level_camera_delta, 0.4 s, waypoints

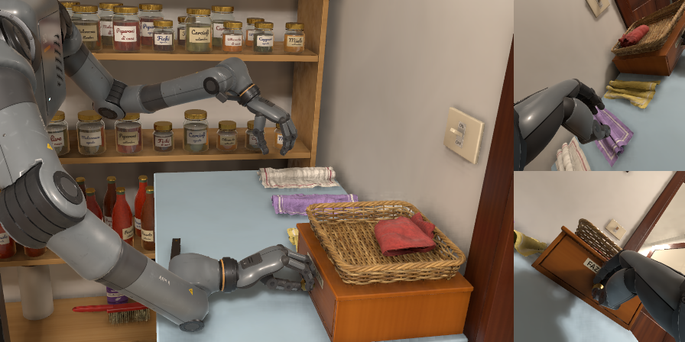R 106 585 921, 76 63 15, 62 -78 13, 9, tips 18 38 121, 25 62 124, 6 66 124, -14 59 121. L 63 447 1323, 13 99 -5, -95 14 29, 32, tips 17 -22 123, 26 -71 125, 6 -71 124, -15 -71 121. Base. Camera 630, 1 36 93, 100 -4 0

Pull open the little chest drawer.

R487502497500500501491t502516494i499488496m500492497r500500500 L500500500500500500499t500500500i500500500m500499500r500499500 B500500500
